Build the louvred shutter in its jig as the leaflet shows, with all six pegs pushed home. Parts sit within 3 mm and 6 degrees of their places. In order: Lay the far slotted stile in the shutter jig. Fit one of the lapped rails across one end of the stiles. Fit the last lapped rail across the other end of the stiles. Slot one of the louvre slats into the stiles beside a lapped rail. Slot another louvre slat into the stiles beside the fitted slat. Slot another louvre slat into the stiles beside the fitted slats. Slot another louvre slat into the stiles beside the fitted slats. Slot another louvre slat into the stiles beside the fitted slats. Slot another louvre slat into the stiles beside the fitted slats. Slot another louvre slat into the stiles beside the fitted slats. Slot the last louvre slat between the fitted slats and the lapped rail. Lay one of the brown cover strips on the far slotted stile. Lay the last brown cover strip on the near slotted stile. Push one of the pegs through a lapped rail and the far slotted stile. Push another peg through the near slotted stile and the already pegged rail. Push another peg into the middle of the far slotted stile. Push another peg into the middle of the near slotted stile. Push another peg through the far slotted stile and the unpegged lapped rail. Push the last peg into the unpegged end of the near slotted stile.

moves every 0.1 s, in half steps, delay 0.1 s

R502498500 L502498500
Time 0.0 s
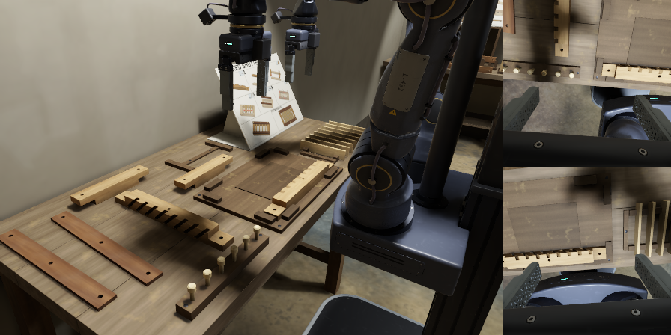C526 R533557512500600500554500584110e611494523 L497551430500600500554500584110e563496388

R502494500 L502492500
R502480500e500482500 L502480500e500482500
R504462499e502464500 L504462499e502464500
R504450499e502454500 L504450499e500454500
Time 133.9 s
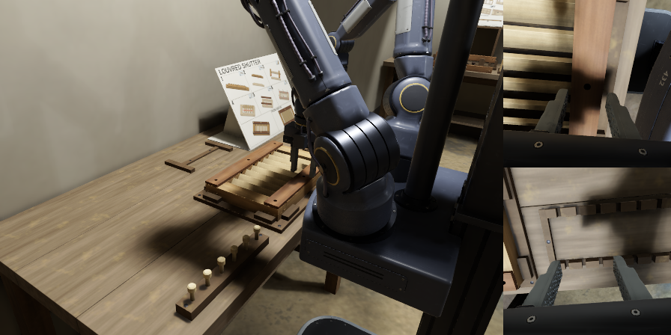C526 R567595549500600500554500584059e598480503 L534610468500600500584500446031e505493424

L451490404
L447496396
L449498396
L449498396
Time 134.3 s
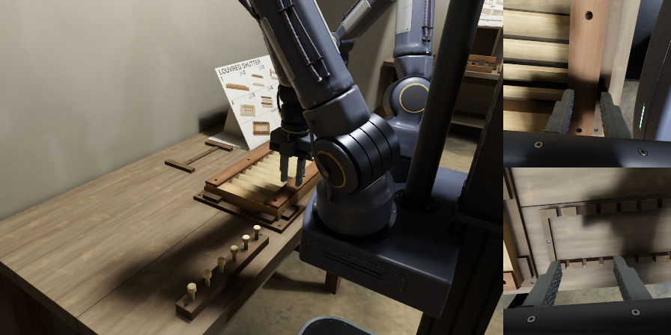C526 R567595549500600500554500584059e598480503 L523609448500600500584500446030e503488405

L449498398
L449500398
L450502400
L452502402
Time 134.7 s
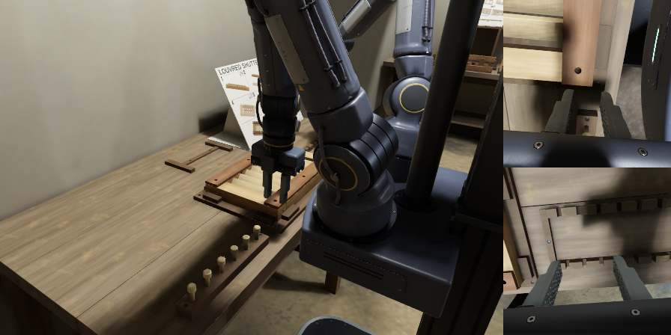C526 R567595549500600500554500584059e598480503 L512609427500600500584500446030e506485385

L456504411
L468506436
L480508460
L491506482
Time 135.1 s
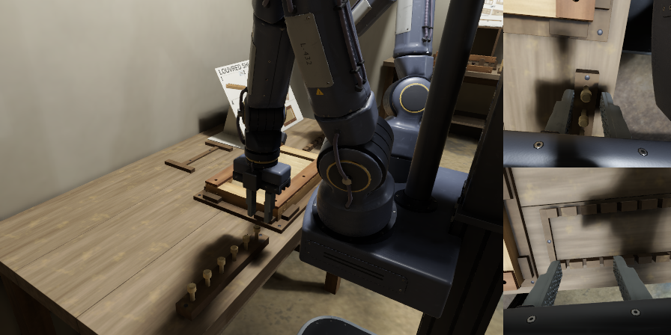C526 R567595549500600500554500584059e598480503 L505611414500600500584500446030e511484375

hold
hold
hold
hold
hold
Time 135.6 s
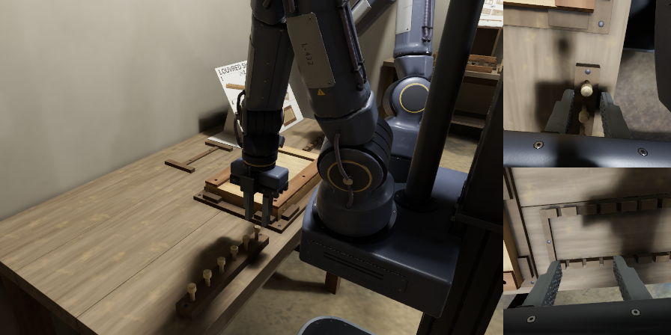C526 R567595549500600500554500584059e598480503 L505611413500600500584500446030e511484375

hold
L502500500
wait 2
L502498498
hold
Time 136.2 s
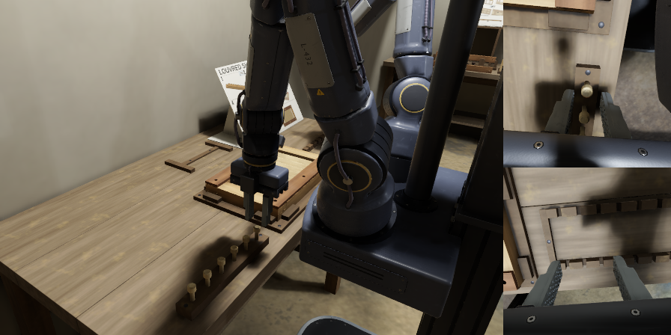C526 R567595549500600500554500584059e598480503 L505611413500600500584500446030e510485375

L502504498
L500510498
L500520498
L500524498
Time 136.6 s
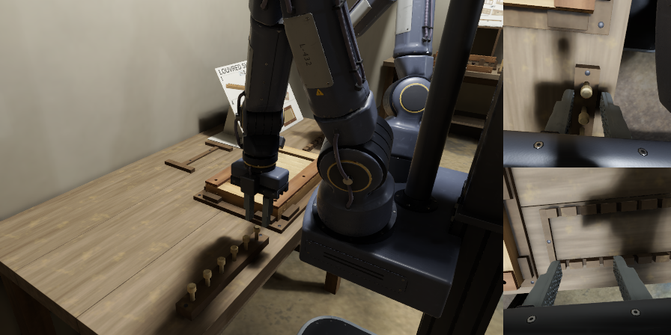C526 R567595549500600500554500584059e598480503 L505613413500600500584500446030e508485377

L502522498
L502514498
L502508500
hold
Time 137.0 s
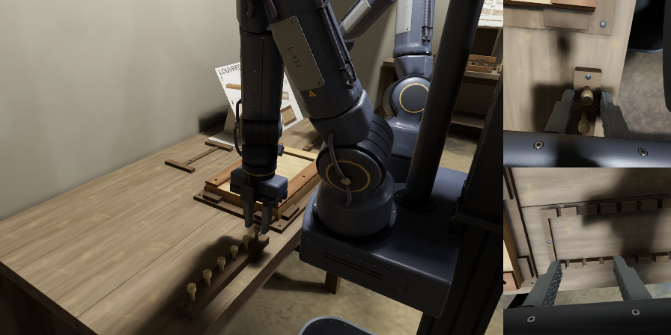C526 R567595549500600500554500584059e598480503 L505617413500600500584500446030e503487381

hold
L500498498500500500470
hold
hold
